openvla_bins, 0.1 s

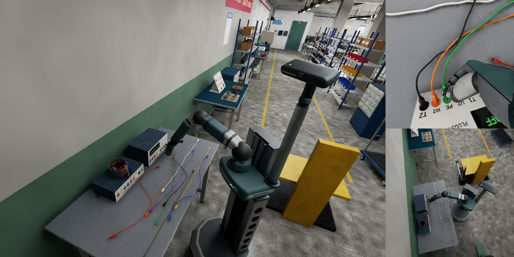R -233 190 1715, -42 -6 91, -20 98 -3, 1, tips 16 36 124, 16 57 125, 6 45 63. Base. Camera 1108, 8 -86 -51

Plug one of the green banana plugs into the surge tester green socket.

126 127 128 128 128 128 0 128 128 128 128 128 128 128 128 128 128 128 128
